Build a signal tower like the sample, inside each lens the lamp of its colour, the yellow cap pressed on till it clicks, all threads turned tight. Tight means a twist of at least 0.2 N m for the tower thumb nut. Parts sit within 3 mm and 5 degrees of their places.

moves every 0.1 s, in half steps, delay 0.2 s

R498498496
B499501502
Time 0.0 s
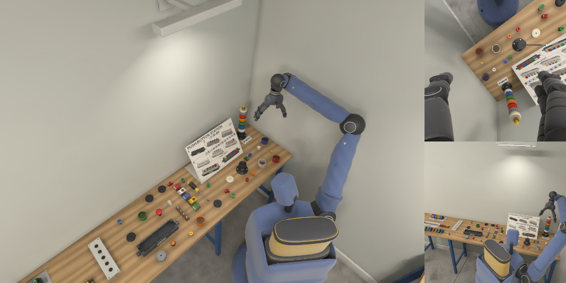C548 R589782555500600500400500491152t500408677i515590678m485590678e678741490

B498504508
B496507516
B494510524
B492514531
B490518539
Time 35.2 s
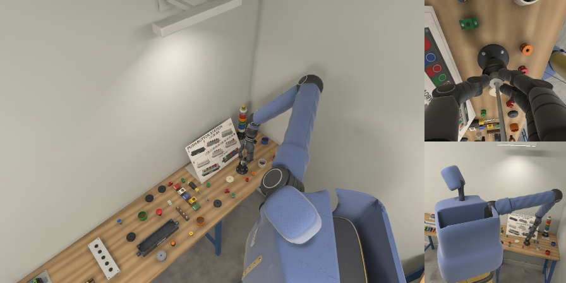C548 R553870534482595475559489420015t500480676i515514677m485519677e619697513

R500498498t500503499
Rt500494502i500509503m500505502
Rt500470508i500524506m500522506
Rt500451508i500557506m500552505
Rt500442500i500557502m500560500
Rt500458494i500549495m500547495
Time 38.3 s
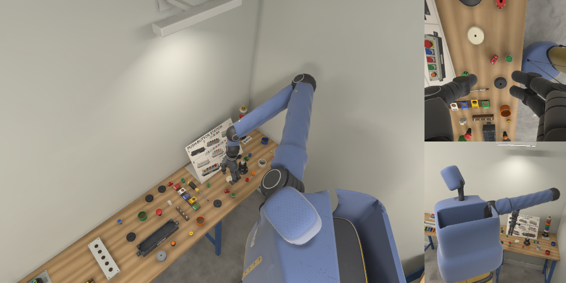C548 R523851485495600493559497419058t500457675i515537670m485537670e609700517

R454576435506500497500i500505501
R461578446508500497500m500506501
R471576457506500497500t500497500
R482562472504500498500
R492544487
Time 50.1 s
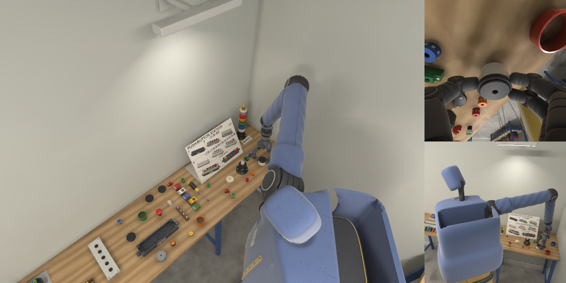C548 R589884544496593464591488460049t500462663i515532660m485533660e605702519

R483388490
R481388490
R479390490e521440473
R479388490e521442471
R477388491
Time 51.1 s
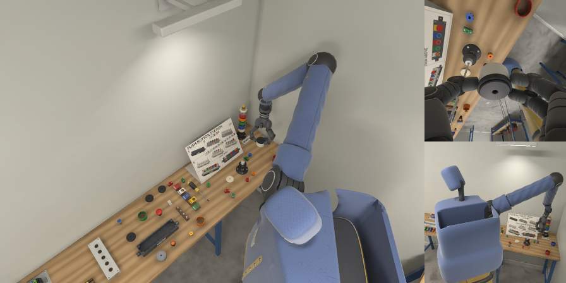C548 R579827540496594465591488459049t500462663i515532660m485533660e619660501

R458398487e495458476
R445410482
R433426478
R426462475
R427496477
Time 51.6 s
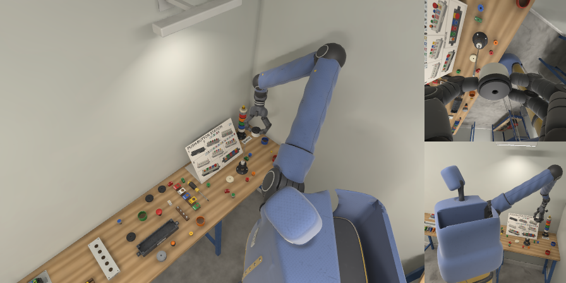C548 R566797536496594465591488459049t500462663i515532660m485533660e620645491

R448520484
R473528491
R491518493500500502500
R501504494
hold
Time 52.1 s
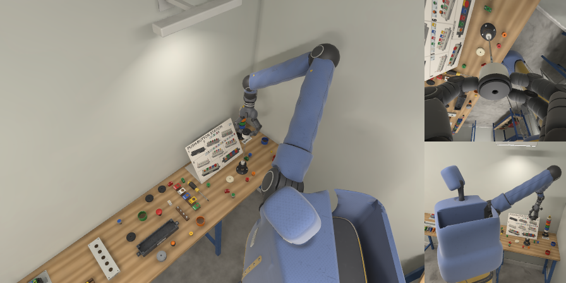C548 R552799532497593464591488460049t500462663i515532660m485533660e616647494

hold
R500514498
R500536498
R502556496
R502564496
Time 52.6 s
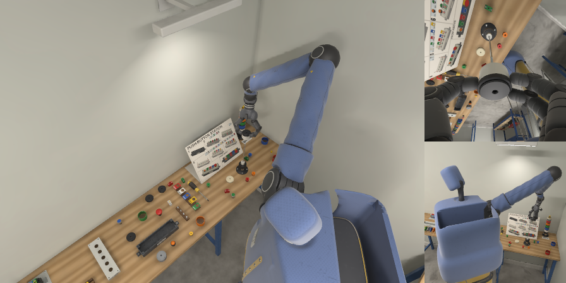C548 R552802532496593464591488460049t500462663i515532660m485533660e616648495

R501556494
R499542494
R502526496
R502518496e498528514
R502524498
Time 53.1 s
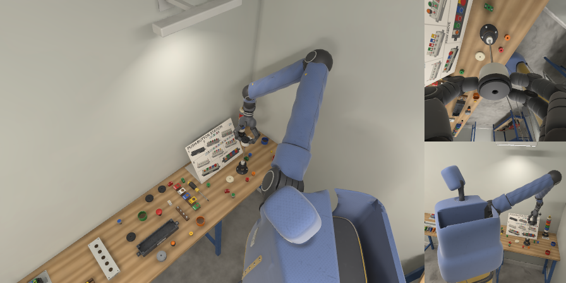C548 R552816532496593464591488460049t500462663i515532660m485533660e614657501

R502536498
R500552498t500505499i500495498m500495499
R500566498
R500572498
R500572496
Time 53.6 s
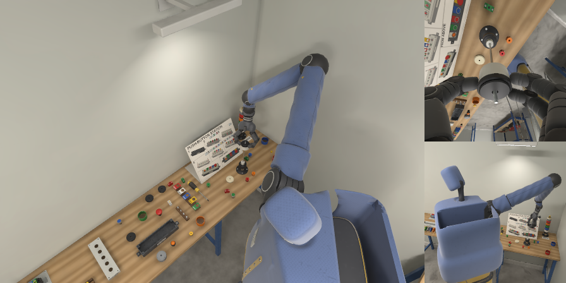C548 R552828532496593464591488460049t500461663i515532660m485533660e613664505

R500572496
R500570496
R500572498
R500572498
R500572498e483566524
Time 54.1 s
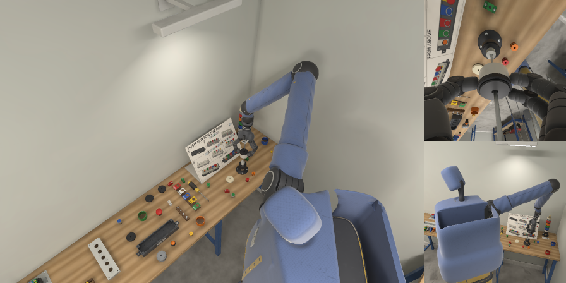C548 R552848532496593464591488460049t500461663i515532659m485532660e608678512

R500570498
R500562498
R500550498
R502534498
R502518498
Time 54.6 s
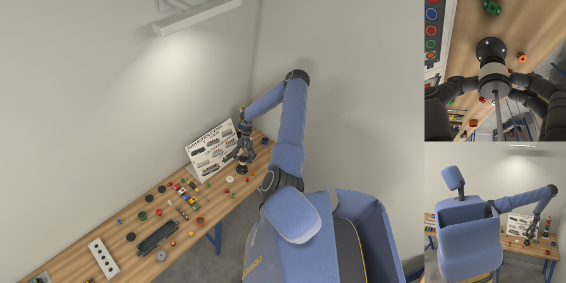C548 R552868532496593464591488460049t500461663i515532659m485533660e603692518

R500506496
hold
hold
Rt500503500i500498502m500498501
Rt500490510i500511512m500511511
Rt500471516i500534520m500534520
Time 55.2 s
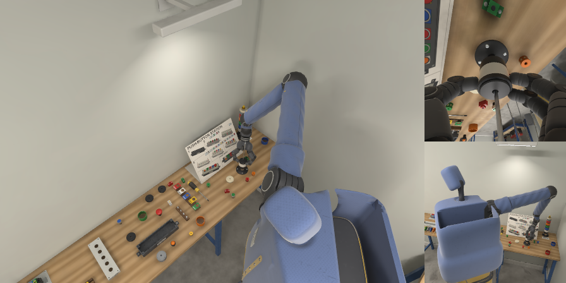C548 R552872532496593464591489460049t500461663i515532659m485533660e601696519

Rt500452513i500546517m500545517
Rt500458504i500541507m500540507
Rm500522500
Rt500491497i500510499m500509499
Rt500497499i500507499m500508499
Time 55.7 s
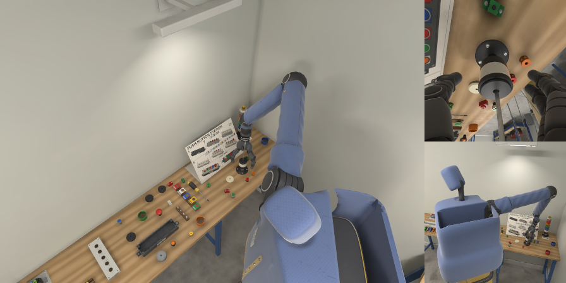C548 R552872532496593464591488460137t500417679i515577680m485576680e601697519

Rt500497499i500505499m500506499
R505494505t500508500i500492499m500493499
R510486517t500512500i500489500m500489500
R515480526t500512500i500490499m500490499
R518478532t500509499i500490499m500490499
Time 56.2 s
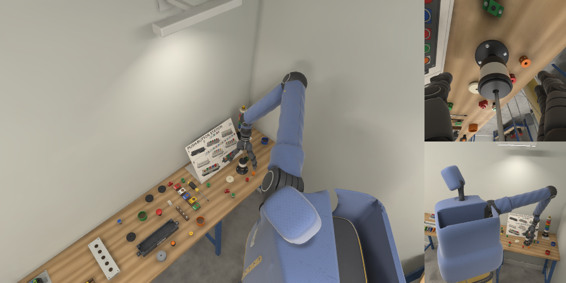C548 R552872532496593464591488460152t500409677i515588679m485588679e601696519

R518482534t500507500i500490500m500489500
R518484534t500507500i500489500m500488500
R520486536502500500500t500506500i500488500m500488500
R520490536t500507500i500489500m500489500
R520492536502500500500t500507500i500488500m500488500
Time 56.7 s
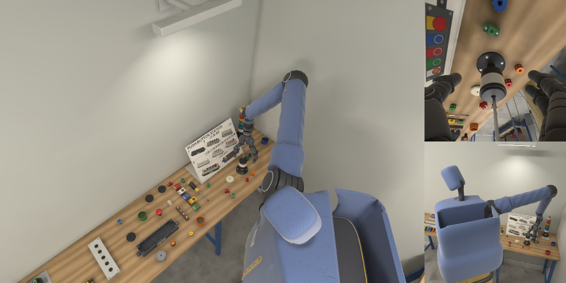C548 R556867541496593464591488460121t500426677i515569678m485569678e602694519

R522494536t500508500i500488500m500488500
R522496536504500500500t500509500i500488500m500488500
R522500536t500509500i500488500m500488500
R520504534504500500500t500509500i500488500m500488500
R520508534t500509500i500488500m500488500
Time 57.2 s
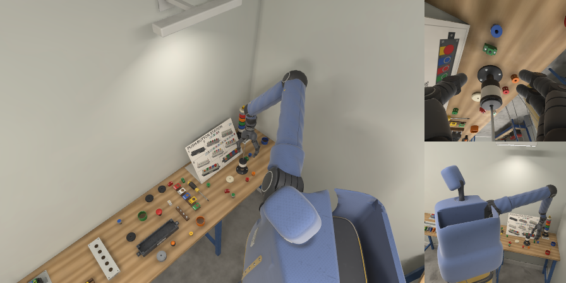C548 R561866551496594465591489460095t500436677i515553678m485553678e601694519

R522514530504498500500t500509500i500488500m500488500
R522518530t500511500i500488500m500488500
R519520528504500500500t500511500i500489500m500494500
R517526522t500512500i500495500m500495500
R512530517t500512500i500496500m500496500
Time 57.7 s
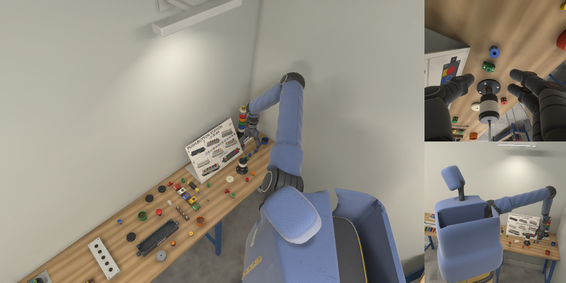C548 R567870561497595468591489460061t500451677i515534678m485534678e599698520

R509530509t500513500
R506522503t500503499i500496499m500497499
Rt500509497i500492498m500491498
Rt500503499i500499499m500498499
Rt500510498i500496499m500495499
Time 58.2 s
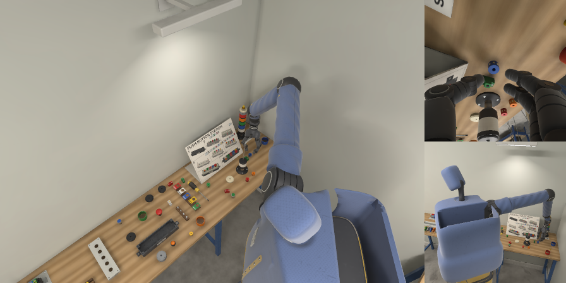C548 R570878566497595469591490460037t500468677i515527678m485527678e596706522

Rt500500501i500504501m500504501
R500504498
R500516498
R500530498
R498540500
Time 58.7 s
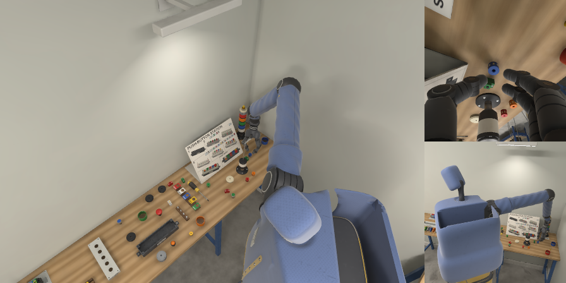C548 R570878566497595469591490460030t500473676i515525678m485525677e596706522

R498538498
R500526498
R502512498
hold
Rt500503501i500496500m500496500
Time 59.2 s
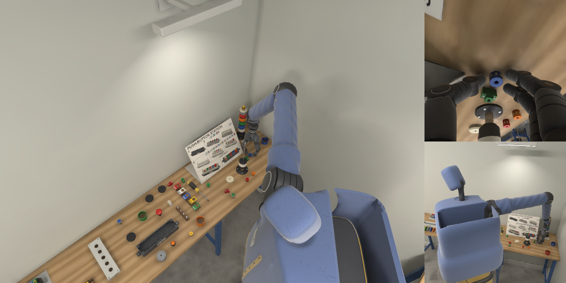C548 R569888566497595469591490460032t500472676i515526678m485526678e594715523

hold
Ri500496500m500496500
R503502496t500505500i500496500m500496500
Rt500505500i500496500m500496500
Rt500505500i500496500m500496500
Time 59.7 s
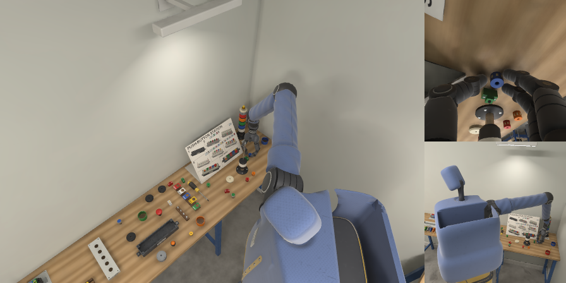C548 R569888567496595469591491460027t500474677i515523678m485523678e594715523

Rt500505500i500496500m500496500
Rt500499500i500495500m500501500
Rt500499500
Ri500495500
Ri500495500
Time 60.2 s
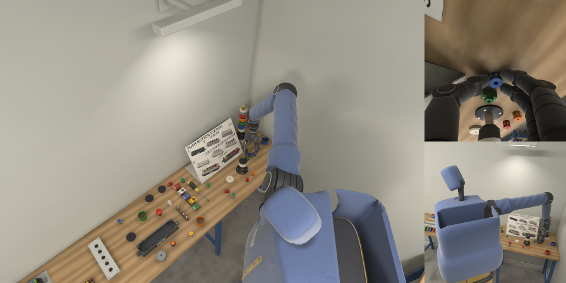C548 R570888566497595469591490460019t500478677i515519678m485520678e594715523

Ri500495500
Ri500495500
Ri500494500
hold
Ri500493499
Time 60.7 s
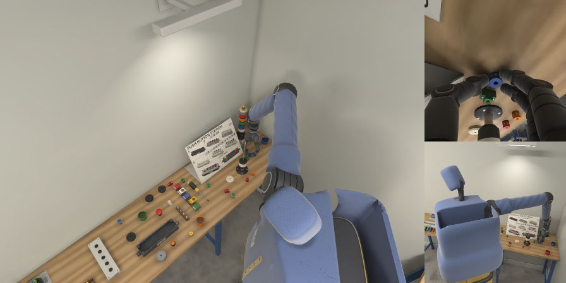C548 R570888566497595469591489459020t500477677i515516678m485521678e594715523

Ri500493499
Ri500493499
Ri500493499
Ri500493499
Ri500492499
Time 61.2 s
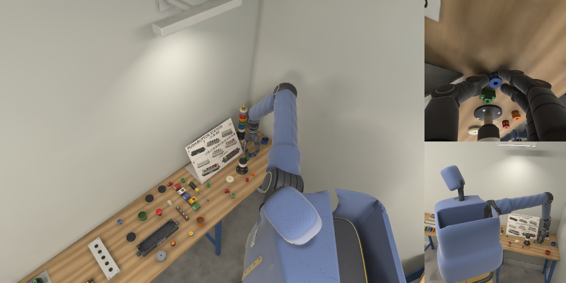C548 R570888566498595469591489459019t500477677i515515679m485521678e594715523

Rt500502499i500496498m500499499
Rt500506498i500494497m500496499
Rt500508497i500492496m500494498
Ri500492498
hold
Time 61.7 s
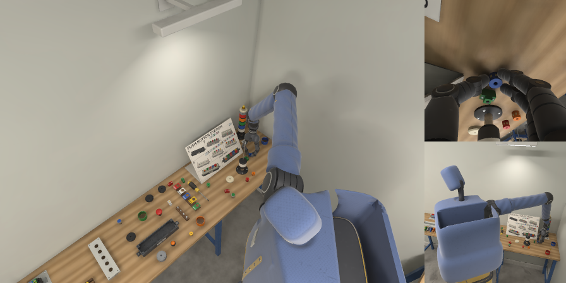C548 R570888566498595469591489459016t500478676i515513678m485520677e593715523

hold
R498498496
R498494496i500494498m500494498
R502478500
R508458503t500505499i500495498m500495499
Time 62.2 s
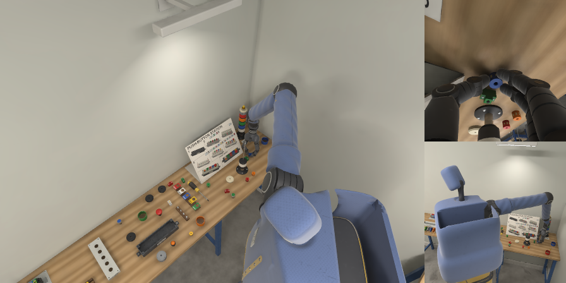C548 R570888566498595469591489460014t500479676i515512678m485520677e594715523

R517432510500502502500t500504499i500496499m500496499e519466494
R524412513500506500500
R526400517500508500500
R526396519500508500500
R522396515500508500500t500506498i500496498
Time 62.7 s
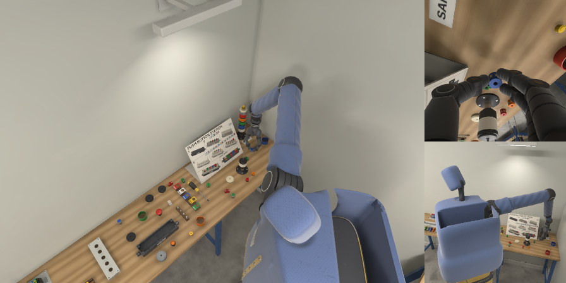C548 R573872569496595470590490457015t500478676i515511678m485519677e598704521

R520394512498510500500t500507498i500495498m500495499
R514392502498510500500m500495498
R505392493500510500500m500494498e523442477
R496392482498512500500e527446475
R487394475498512500500
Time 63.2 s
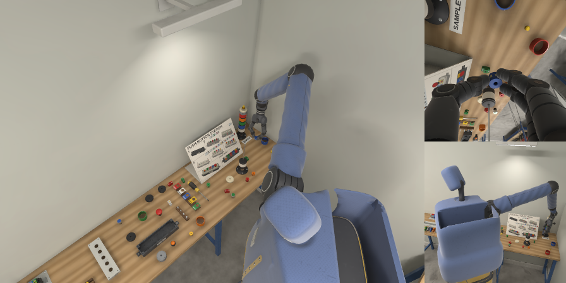C548 R578844572494595471586490449014t500479676i515511678m485519678e605683515

R478400466498512500500
R471404457498514500500
R466410450498514500500
R461416444498514502500
R454422437498514502500
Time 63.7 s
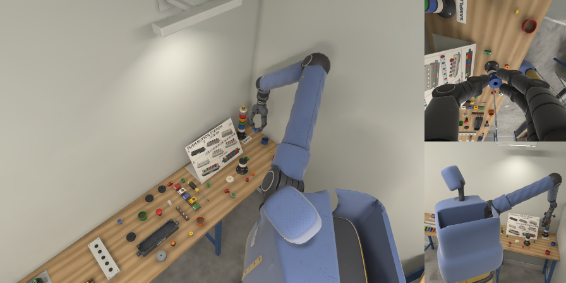C548 R572817564490595472579490439014t500479676i515511678m485519677e614663504

R451430431498514500500e533474470
R448442424498518500500
R450458419498520500500
R454482423498520502500
R463508430498520502500t500506498i500496499m500495499
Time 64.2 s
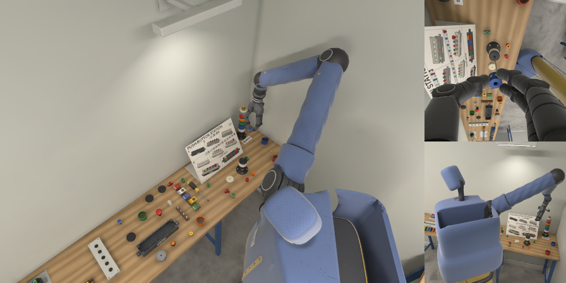C548 R561800548486596474570491429014t500479676i515511678m485519677e625651492

R476526453498514500500m500494498
R489530475498508500500t500505499i500497499m500496499
R495518491
hold
Rt500505498
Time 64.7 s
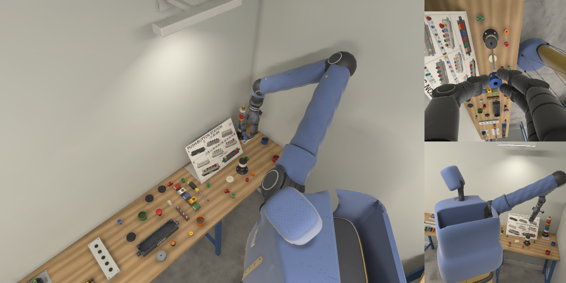C548 R552803533482595475559490420014t500479676i515511679m485519678e633653489

hold
hold
hold
R504514500
R506530497
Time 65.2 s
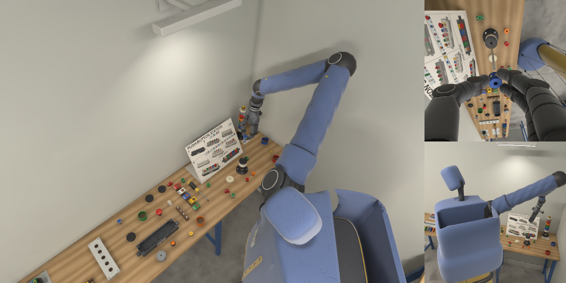C548 R552803533482595475559490420014t500479676i515511679m485519678e633654489

R504530498
R500522496
R500518496
R500520496
R500534498
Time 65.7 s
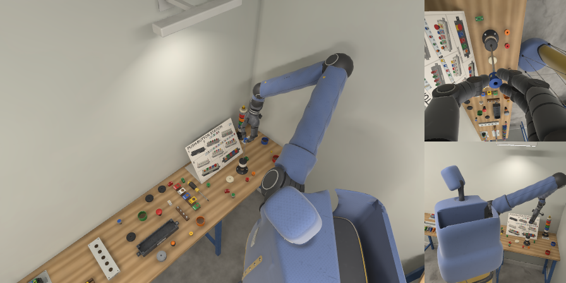C548 R553810534482595475559490420014t500479676i515511679m485519678e632657492

R500552498e489544529
R500564498
R500568500t500506498m500495498
R500570498t500507498i500496499m500494498
R500570496
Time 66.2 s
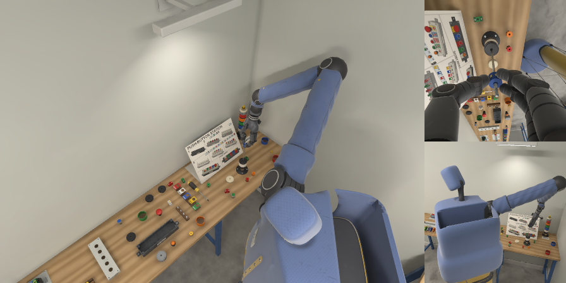C548 R553822534482595475559490420015t500478676i515511678m485519678e630664497

R500568496
R500568498i500495498
R500570498
R500568498e479554529
R500566498t500507497i500496498
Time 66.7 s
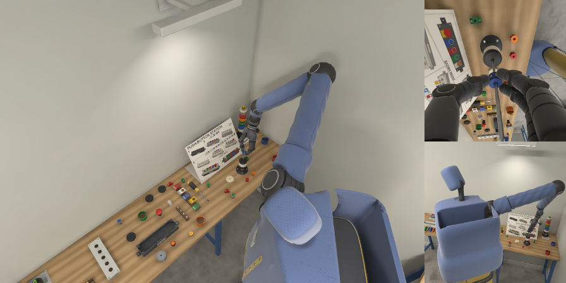C548 R553842534482595475559490420014t500479676i515511679m485519678e624675505

R500560498
R500542498t500506498i500497499
R500524496t500505498
R502508498t500504499i500497499m500495498
hold
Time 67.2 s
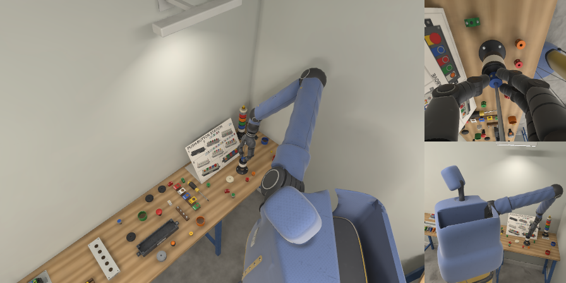C548 R553859534482595475559490420014t500479676i515511678m485519678e619686511

Rt500505498
hold
Rt500505499i500498500m500496499
Rt500496502i500509503m500506502
Rt500474507i500525506m500522506
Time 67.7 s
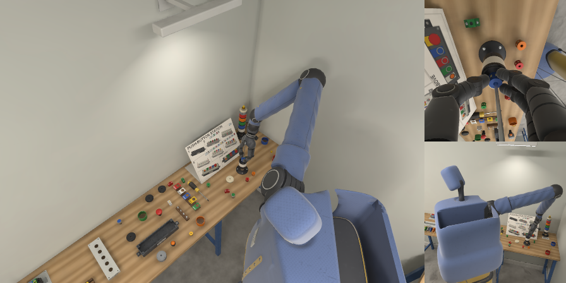C548 R553860534482595475559490420014t500479676i515511678m485519677e618687511

Rt500447505i500557505m500552505
Rt500442500i500564502m500552502
Rt500455494i500545497m500542498
Rt500476494i500528494m500528494
Rt500492497i500517495m500517495
